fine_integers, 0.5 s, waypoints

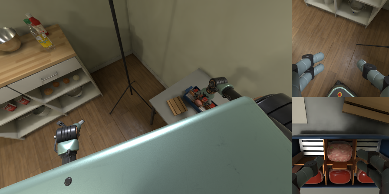R 323 -546 91, 1 0 -100, 95 32 1, 60, tips 0 -40 145, 12 38 147, -12 38 147. L 400 327 169, 41 29 -87, 58 -82 0, 60, tips 0 39 145, 12 -37 147, -12 -38 147. Base. Camera 112 -24 877, 43 -16 -89, -35 -94 0
32290,-54618,9137,18316,25400,126,6049,0,-3952,14519,1151,3813,14669,-1152,3801,14658,39997,32676,16888,-27562,-8733,-7347,5950,0,3905,14537,1151,-3742,14686,-1152,-3768,14653,0,0,0

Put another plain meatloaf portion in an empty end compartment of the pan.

16647,-66418,8992,22568,22296,516,8607,0,-5228,14517,1151,5070,14664,-1152,5095,14661,39978,32666,16907,-27554,-8729,-7358,5950,0,3951,14548,1152,-3715,14639,-1152,-3739,14631,11,-11,2
